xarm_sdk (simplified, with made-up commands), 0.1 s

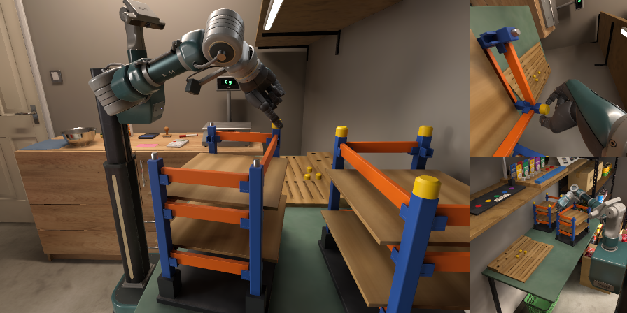R 572 -519 292, 61 -1 -80, 0 100 -1, 14, tips 15 26 125, 16 67 125, 6 44 70, -10 41 62, -22 40 56. Base. Camera 510 -1112 400, -6 95 -31, 100 5 -2
arm.set_servo_cartesian([571.7, -519.1, 291.6, -179.5, 37.3, -179.9])
arm.set_gripper_position(126)
arm.move_thumb(15.3, 26.0, 124.7)
arm.move_index(15.8, 66.8, 125.4)
arm.move_middle(6.4, 43.6, 69.9)
arm.move_ring(-9.7, 40.9, 62.0)
arm.move_little(-21.8, 40.2, 55.6)
base.move(0.0, 0.0, 0.0)

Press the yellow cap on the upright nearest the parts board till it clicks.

arm.set_servo_cartesian([571.2, -518.7, 301.6, -179.5, 37.3, -179.9])
arm.set_gripper_position(125)
arm.move_thumb(15.5, 25.4, 124.8)
arm.move_index(15.6, 66.2, 125.5)
arm.move_middle(6.4, 43.0, 72.6)
arm.move_ring(-9.7, 40.9, 64.0)
arm.move_little(-21.8, 40.2, 57.6)
base.move(-0.1, -0.1, 0.0)
